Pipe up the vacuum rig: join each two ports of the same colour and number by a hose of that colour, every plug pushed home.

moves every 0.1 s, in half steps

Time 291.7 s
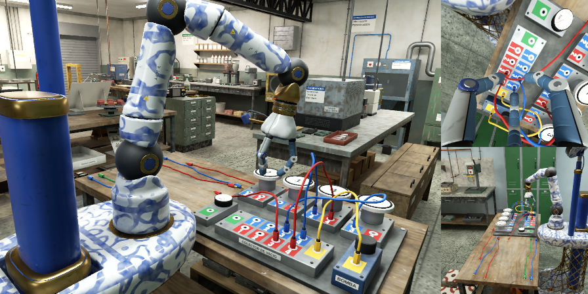C516 R533567452482598499570514570040t500472647i524514647m475514647e470476442

R486448575489540531500
R483454576487540528500
R479456576486540526500
R473458577484542524500
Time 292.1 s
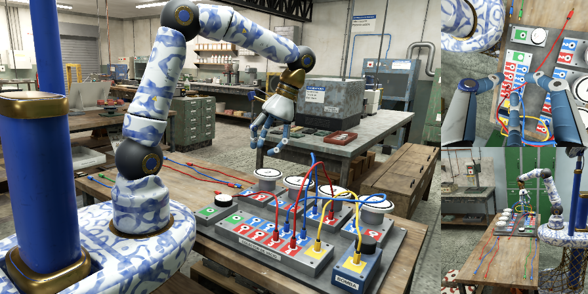C516 R529557467463593498582534545040t500472647i524514647m475514647e476479450

R471462578484544522500
R467466580483544515500
R465472579482544511500
R458476580483546505500
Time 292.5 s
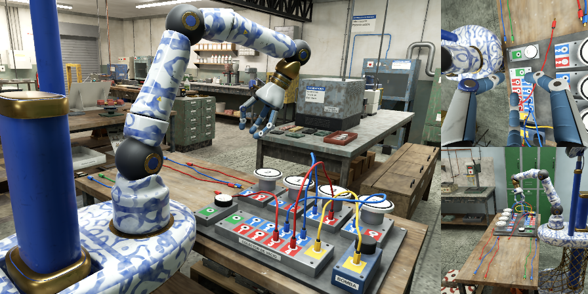C516 R523549483453588499587547512040t500472647i524514647m475514647e477481456

R456484580486548500500t500504500i497499500m503498500
R453492577487548496500t500506500i495498500m505497500
R451500577487548492500t500506500m505497500
R449512575490548488500t500504500i496497500m505498500
